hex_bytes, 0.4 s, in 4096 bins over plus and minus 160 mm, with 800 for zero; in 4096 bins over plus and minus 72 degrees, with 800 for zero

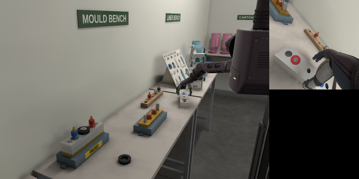R 337 496 1404, 0 100 0, -98 0 18, 68, tips 13 -1 104, 20 79 106, 5 80 106, -9 34 55, -18 33 50. Base. Camera 559, 0 32 95, 100 0 0

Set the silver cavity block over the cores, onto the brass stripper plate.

7F27F991780080080030680080B7F77FF7F47FE8017F5800800800800800800800800800800
